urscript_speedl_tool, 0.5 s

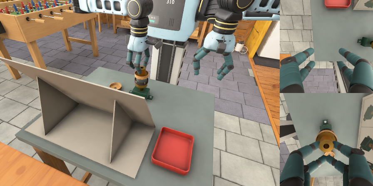R 2 317 558, 0 100 1, -47 1 -88, 23, tips 19 -19 130, 19 20 130, -19 5 125, -19 -5 125. L 243 269 460, 0 100 0, -93 0 36, 57, tips 19 37 131, 19 -37 131, -19 -37 131, -19 36 131. Base. Camera 458, 2 63 78, 100 -3 0

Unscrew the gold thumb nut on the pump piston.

speedl(in_tool([0.015, 0.031, 0.000, 0.00, -0.01, -1.92]), a=5) # right
rq_move(236) # right
set_thumb([0.000, -0.022, 0.010]) # right
set_index([0.000, 0.028, 0.018]) # right
set_middle([0.000, 0.014, 0.009]) # right
set_ring([0.000, -0.014, 0.009]) # right
speedl(in_tool([0.000, 0.000, 0.000, 0.00, 0.00, 0.00]), a=5) # left
rq_move(125) # left
set_thumb([0.000, 0.000, 0.000]) # left
set_index([0.000, 0.000, 0.000]) # left
set_middle([0.000, 0.000, 0.000]) # left
set_ring([0.000, 0.000, 0.000]) # left
set_base([0.000, 0.000, 0.000])
